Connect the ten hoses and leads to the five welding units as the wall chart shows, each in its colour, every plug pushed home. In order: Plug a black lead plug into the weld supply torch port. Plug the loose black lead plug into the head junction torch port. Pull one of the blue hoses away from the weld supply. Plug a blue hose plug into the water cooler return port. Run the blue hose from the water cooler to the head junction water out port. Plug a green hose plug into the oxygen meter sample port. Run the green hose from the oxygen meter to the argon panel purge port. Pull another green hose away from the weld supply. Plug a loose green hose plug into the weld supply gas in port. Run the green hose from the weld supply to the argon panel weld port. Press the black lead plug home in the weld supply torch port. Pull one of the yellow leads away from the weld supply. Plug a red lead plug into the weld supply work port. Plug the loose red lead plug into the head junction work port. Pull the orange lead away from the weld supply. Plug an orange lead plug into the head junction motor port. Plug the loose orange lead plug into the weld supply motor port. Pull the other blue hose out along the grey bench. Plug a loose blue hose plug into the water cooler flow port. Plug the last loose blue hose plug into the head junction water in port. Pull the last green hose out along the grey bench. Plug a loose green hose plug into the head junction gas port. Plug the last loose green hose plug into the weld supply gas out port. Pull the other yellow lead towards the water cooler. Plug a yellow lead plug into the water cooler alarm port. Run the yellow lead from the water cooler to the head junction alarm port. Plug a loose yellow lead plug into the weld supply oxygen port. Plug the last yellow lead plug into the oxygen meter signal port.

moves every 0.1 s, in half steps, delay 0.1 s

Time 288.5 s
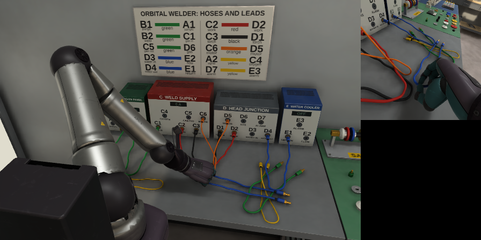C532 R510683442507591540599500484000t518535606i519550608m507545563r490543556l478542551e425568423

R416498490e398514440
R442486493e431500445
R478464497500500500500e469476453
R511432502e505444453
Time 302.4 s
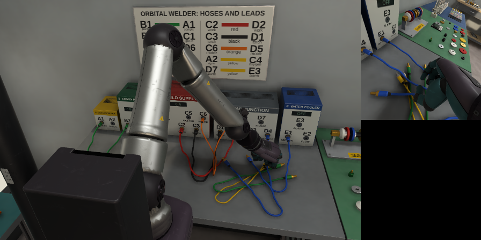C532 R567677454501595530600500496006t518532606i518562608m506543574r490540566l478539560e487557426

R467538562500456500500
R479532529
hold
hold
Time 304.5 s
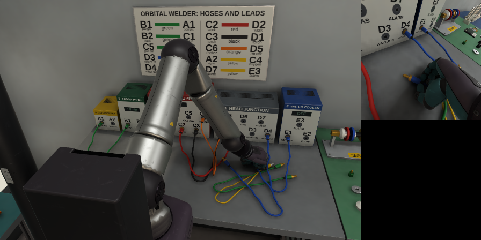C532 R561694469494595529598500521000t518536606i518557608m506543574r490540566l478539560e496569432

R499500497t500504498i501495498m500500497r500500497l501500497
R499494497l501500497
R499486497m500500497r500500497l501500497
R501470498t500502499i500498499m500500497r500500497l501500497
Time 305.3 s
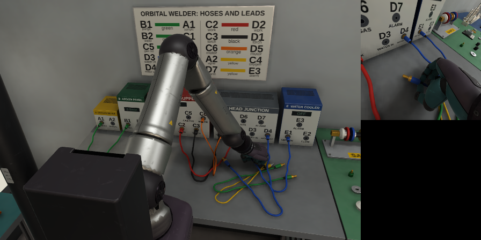C532 R561689469494595529598500521000t518535606i519555608m507543568r490540561l479540555e496565430

hold
hold
hold
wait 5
R515474495502504501500t500503499i500497499
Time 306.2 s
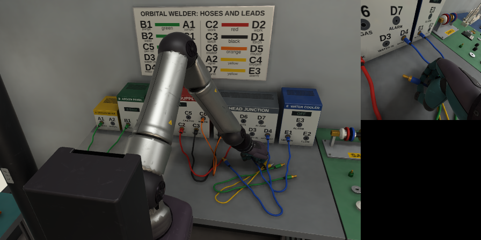C532 R561688469494595529598500521000t518535606i519555608m507543567r490541560l479540554e495564429

R534450491503508499500m500501500
R570434491504514501500r500501499l500501499
R602436490507520500500t500504499m500501499
R627456492509526501500
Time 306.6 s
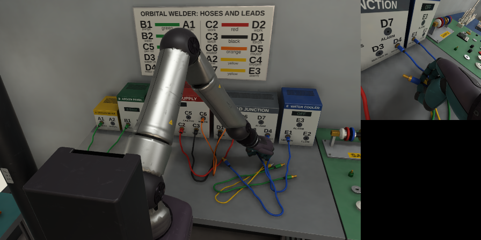C532 R567681468495595531599500516000t518535606i519555608m507544567r490541560l479541554e497560426

R640474494511530502500
R648490494512532500500
R651496496513532499500
R649506499513532499500i501496498
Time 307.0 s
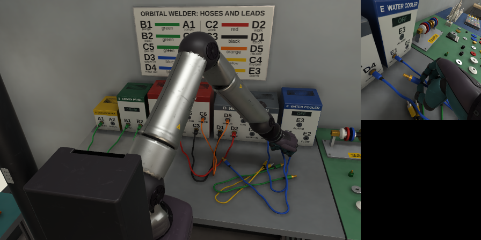C532 R590677468500593537600500500000t518536607i519555608m507545566r490542559l479541554e508562421

R642518509511530498500t500505497i501495497m500500499r499501499l500500499
R620546528508526498500i501494497m500500498r499501498
R592568549507522497500t500506497m500500498r500501498l500501498
R559566563t501507497i502493496m500500498r500501498
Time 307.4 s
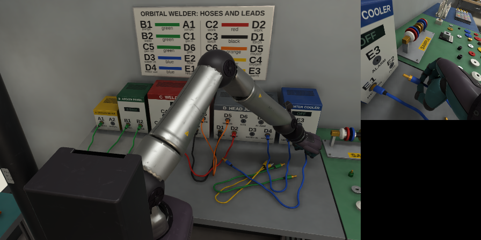C532 R612681470506591541599501484000t518536606i519554608m507545565r490542558l478541553e520574423

R532546564504508498500
R514522548i501493496
Ri500494497r500500499
Rt500504498i500496498
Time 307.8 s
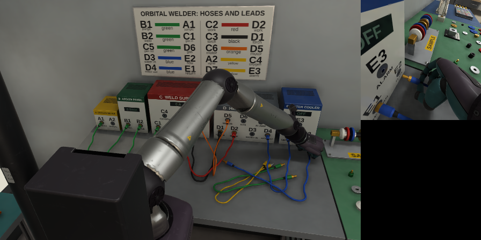C532 R618689480509590542598500479000t518536606i519554608m507545563r490543557l478542551e522590430

Rm500500501r500500501
Rr500499501l501499501
Rm500500502r500499502
Rt500504498l500499501
R500492500
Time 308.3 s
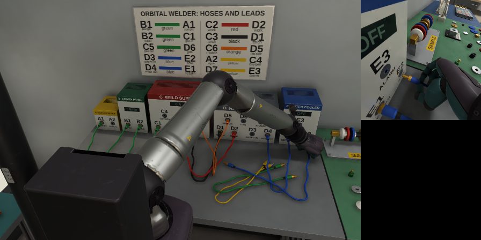C532 R619689480509590543598500479000t518536606i519554608m507545565r490542558l479541552e522592431

R502488501
R502488501
hold
hold
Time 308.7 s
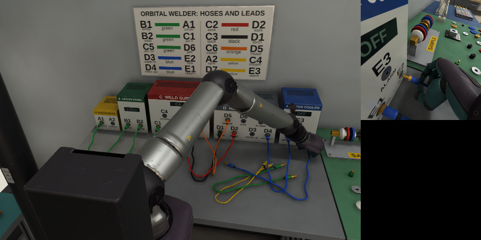C532 R619688481509590543598500479000t518536606i519554608m507545565r490542558l478541553e522591430

hold
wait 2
R501498503
R502496508
R501492510
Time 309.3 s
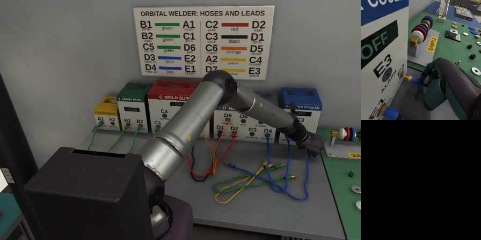C532 R619688481509590543598500479000t518536606i519554608m507545565r490542558l478541553e522591430

R498486511
R497484512
R498484518
hold
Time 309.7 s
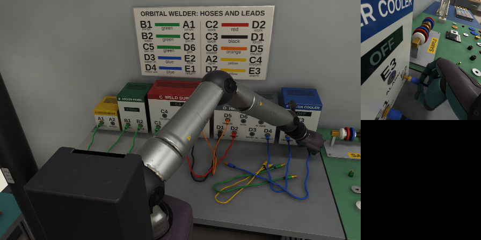C532 R619686483509590542598500479000t517536606i519554608m507545565r490542558l478541553e521591431

Rt501505498i500495497m500500499r500500499
Rt502506498i501494497m500500498r500501498l501501499
Rt501507497i501493496
Rl500501499
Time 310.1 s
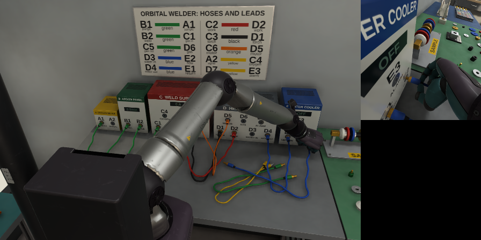C532 R619686484509590542598500479000t517536606i519555608m507545564r490542557l478541552e521592431

Rt502508496
Rt502510495i502491494
R496494509t503515492i503486491
R496492514t503519489i504483488e503502499
R495492518
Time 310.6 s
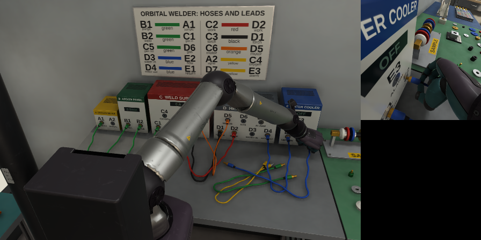C532 R619686484509590542598500479000t517537606i519555608m507545564r490543556l478542551e521592431

R496490524
R496490528i504482488m500501499
R495488530
R495488533
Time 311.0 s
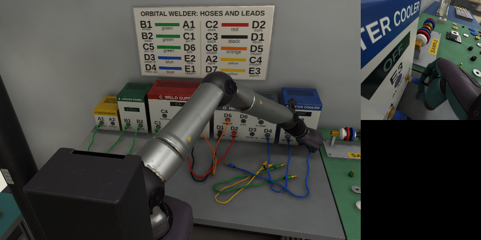C532 R620685485509590542598500478000t516538606i519555608m507545563r490543556l478542551e522592431

R495490533
R495490533
R495490530
R495492518
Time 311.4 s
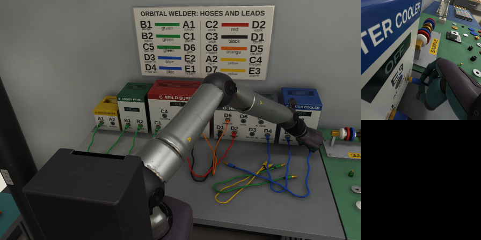C532 R620685485509591541597501478000t515538606i519555608m507545563r490543556l478542551e522593431

R498496506
R497496501
R497496501
R496496502
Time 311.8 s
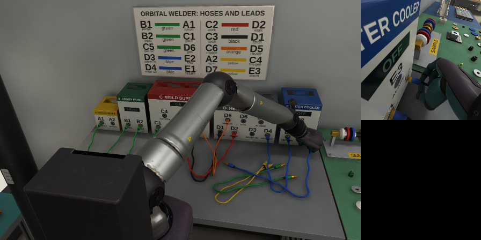C532 R620686485509590542598500479000t516538606i519555608m507545563r490543556l478542551e522592431

hold
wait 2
R493494510
R493492517
R493490522
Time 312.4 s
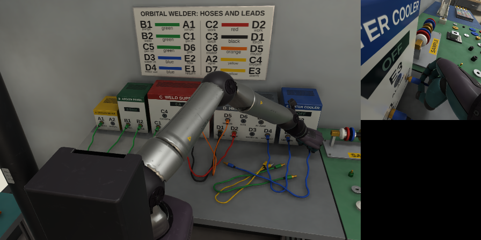C532 R619686485509590542598500479000t516538606i519555608m507545563r490543556l478542551e522592431

R493488529
R492488533
R491486539
R493486541
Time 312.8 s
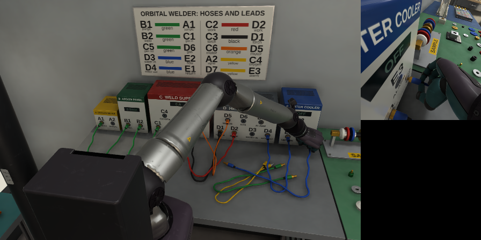C532 R620685485509591541598500478000t515538606i519555608m507545563r490543556l478542551e521593431

R493488543
hold
R494488532
R496492517
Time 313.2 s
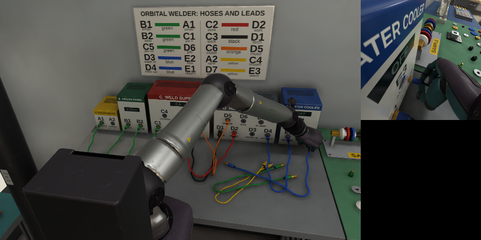C532 R620685486509591541597501477000t514538606i519555608m507545563r490543556l478542551e521594432

R497496501
R498496496
R496496495
hold
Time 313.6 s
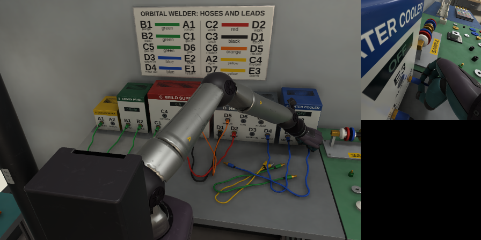C532 R620686486509590542598500479000t516538606i519555608m507545563r490543556l478542551e521593431

R496496499
hold
hold
R497496501t504516490i504484489m500499501
R498496503t503508495i502493494m500499505r500499502l500499501
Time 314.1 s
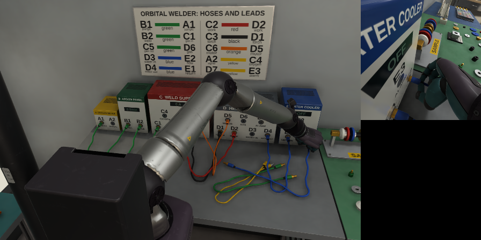C532 R619686486509590542598500479000t516538606i519555608m507545563r490543556l478542551e521592431

Rt502497501i500504499m500498508r500498507l500499504
Rt501494500i499508499m499500506r500498505l501498505
Rt501493501i499508500m499500506
Rt500495500i499506500m500500502r500500502l500500502
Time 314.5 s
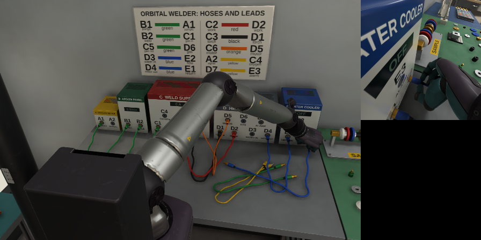C532 R619685486509590543598500479003t518534606i518560607m506544570r490541562l478540556e521592431

Rt500498500i500501500m500500502l500500502
Rt500501500m500500502r500500502
Rt500501500r500500502l500500502
Rr500500502
R496482495500498500500t500501499i500499500l501499501
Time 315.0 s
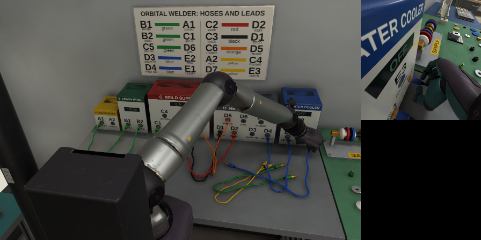C532 R619685486509590543598500479007t518531607i518563607m506544574r490541565l478540559e522592431

R492454490500496500500t500504498i500497499m500500498r500500498l501500499
R478422471500488500500t500501500i500499500m500499500r500499500l501499500
R457396445500474500500t500499501m500500501r500500501l500500501
R422392425500458500500
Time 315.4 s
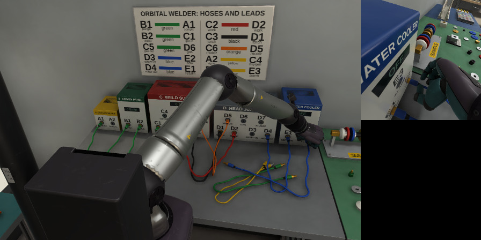C532 R618678484507590543599500483004t518533606i518562607m506543573r490540565l479539559e521587429

R387404421499446502500
R356430432497436501500
R334456446498428499500
R320476456498424499500
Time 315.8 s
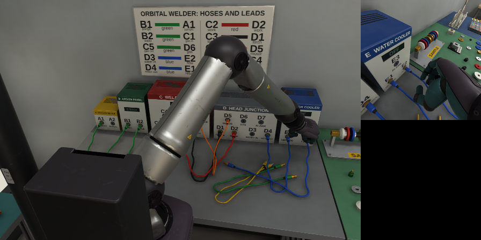C532 R600665471495591542599501511006t518532607i518562607m506544574r490541566l479539560e523562408

R316486460498420499500
R316494463500422500500
R318504464501424498500
R335532471501428498500
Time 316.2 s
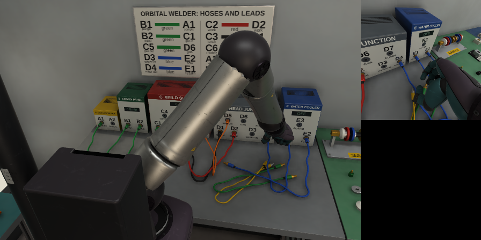C532 R571664464479591535587501550006t518532607i518562607m506544574r490541566l479539560e528552382

R363574479500434500500
R400602489502446501500
R436604496502462501500
R464582500502478501500
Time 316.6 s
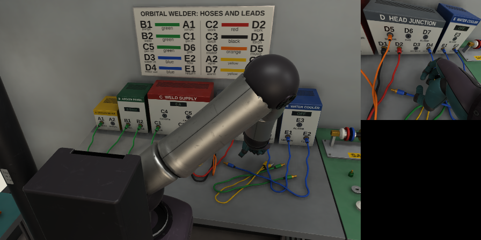C532 R550675461469592526565500576006t518532607i518562607m506544574r490541566l479539560e538560368

R481548500
hold
hold
hold
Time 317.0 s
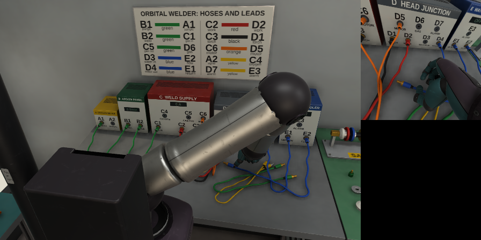C532 R547683461467591524559500580006t518532607i518562607m506544574r490541566l479539560e545568369

R498500499
hold
R494506501
R486518507
R480534513e501510546
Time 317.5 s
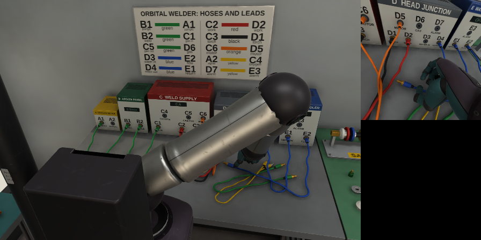C532 R547684461467591524559500580006t518532607i518562607m506544574r490541566l479539560e545569369

R476544515e502514556
R481548511e504524555
R488546507e509526542
R493538503e509524527
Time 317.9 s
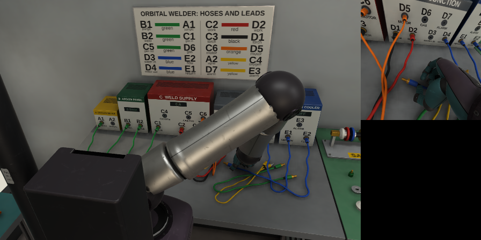C532 R543691463467591524559500581006t518532607i518562607m506544574r490541566l479539560e545571377

Re506514513
hold
R497502498500498500500
R498502499t499505500i500496500
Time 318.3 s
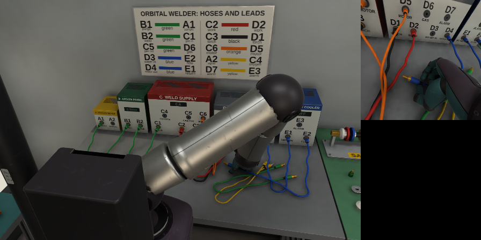C532 R543694463467591524559500580006t518532606i518562607m506544574r490541566l479539560e547574380

hold
Ri500496500
Ri500496501
Ri500496501
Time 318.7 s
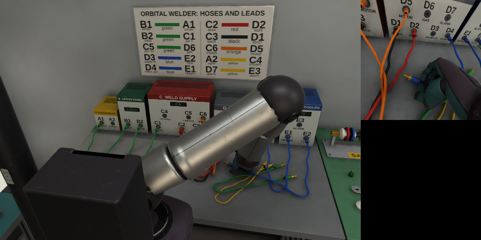C532 R543694463467591524559500581000t518536606i518558607m506544574r490541566l479539560e547575379

Rt500497500i500500501
Rt500501499i501497499m500500499r500500499l500500499
Rt500504498i501495497m500500497r500500497l500500497
R497500498l501500497
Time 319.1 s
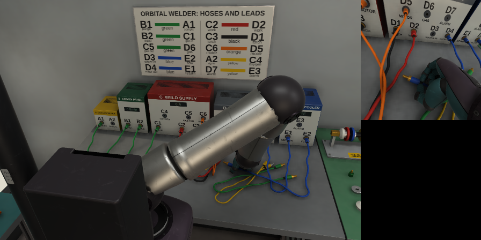C532 R543694464467591524559500581000t518535606i519556608m506544574r490541566l479539559e547575379

R497494498m500500497r500500497
R497480498m500500497r500500497l501501498
R498462496t500503499i500497499m500500497l500500498
R499458497t500502499i500498499m500500497r500500497l500500498
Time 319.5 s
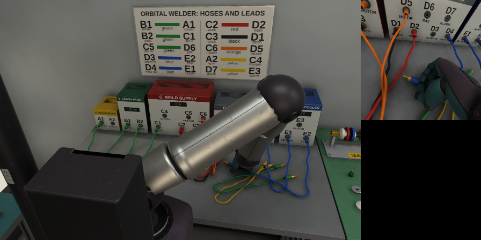C532 R543693464467591524559500581000t518536606i519555607m506544570r490541562l479540556e547574379

Rm500500497r500501498l500501498
R498484499i500498499l500501499
Rm500501500
hold
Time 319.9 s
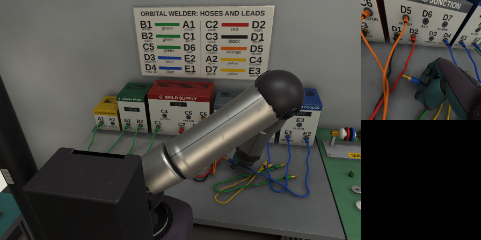C532 R543689463467591524559500581000t518536606i519556607m506544566r491541559l479541554e545571377

hold
R501470498500512500500
R504440498500524500500m500499500
R507404497500542500500t500503499i500497499
